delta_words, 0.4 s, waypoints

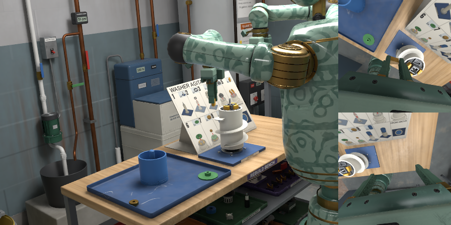R 363 295 1792, 0 100 0, 62 0 78, 110. L 134 368 1547, 0 100 0, 40 0 92, 23. Base. Camera 613, -2 25 97, 100 8 0

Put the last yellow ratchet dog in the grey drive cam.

R right 0 tipaway 0 L right 42 up 12 away 67 cw 17 close 23 B500500500
